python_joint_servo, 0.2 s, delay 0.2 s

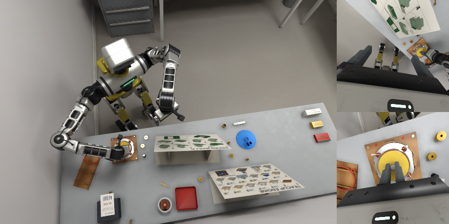R joints 103 63 -111 108 113 -85 -109, 354 -262 61, -30 18 -94, 50 87 0, 12. L joints 142 1 -123 57 -32 99 -135, 450 18 363, 0 0 -100, 0 -100 0, 110. Torso joints 349. Base. Camera 717 -204 1329, -27 24 -93, 63 78 2
right.servo_j([1.801, 1.107, -1.943, 1.889, 1.964, -1.489, -1.907])
right.gripper.move(0.012)
left.servo_j([2.477, 0.014, -2.148, 0.996, -0.557, 1.724, -2.361])
left.gripper.move(0.110)
torso.move(0.349)
base.move(0.000, 0.000, 0.000)

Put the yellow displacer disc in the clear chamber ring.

right.servo_j([1.807, 1.098, -1.986, 1.886, 1.959, -1.453, -1.917])
right.gripper.move(0.000)
left.servo_j([2.477, 0.013, -2.148, 0.995, -0.557, 1.725, -2.361])
